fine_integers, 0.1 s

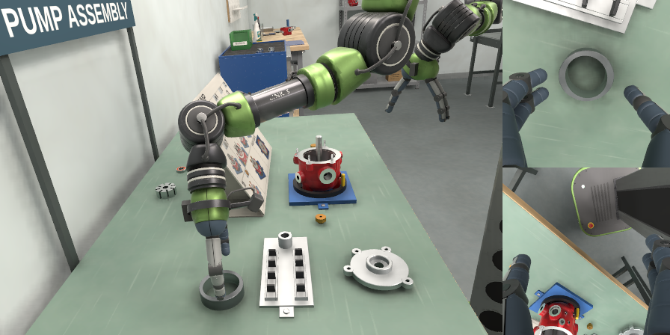R 154 -24 1003, 0 0 -100, -99 12 0, 126, tips 0 -75 146, 12 74 147, -12 74 147. L 263 659 909, 0 0 -100, -68 73 0, 87, tips 0 53 145, 12 -51 147, -12 -51 146. Base. Camera -120 1002 1319, 59 -69 -41, -79 -61 -9
15425,-2443,100262,-20826,23510,30,12610,0,-7499,14590,1152,7365,14685,-1151,7361,14689,26277,65889,90876,-11500,29231,-50,8736,0,5309,14527,1151,-5146,14652,-1151,-5128,14612,0,0,0

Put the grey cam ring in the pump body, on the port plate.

15434,-2404,100261,-20828,23512,29,12610,0,-7434,14586,1152,7356,14691,-1152,7353,14695,26260,65987,88481,-11490,29237,-47,8750,0,5337,14524,1151,-5184,14649,-1152,-5165,14610,4,-9,-2
